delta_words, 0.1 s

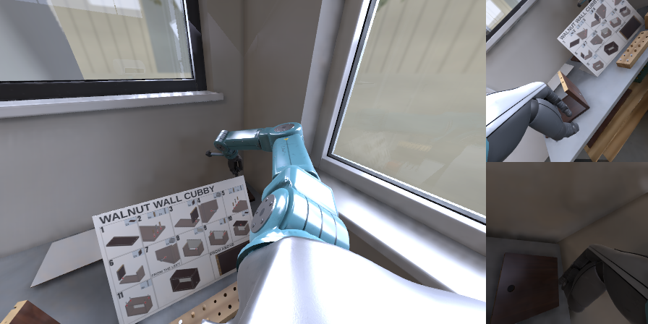R -30 454 675, 13 97 -22, 34 17 92, 0, tips 21 44 80, 18 47 124, 6 44 74. L -389 364 -115, 1 100 0, 30 -1 -95, 7, tips 15 -31 124, 16 -63 126, 7 -44 75. Base. Head -75 29. Camera 1360, 0 49 87, 100 0 0

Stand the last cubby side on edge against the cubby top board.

R right 2 down 2 tipaway 0t500500500i500501500m500500500 L close 1t500500500i499499500m500500500 B500500500
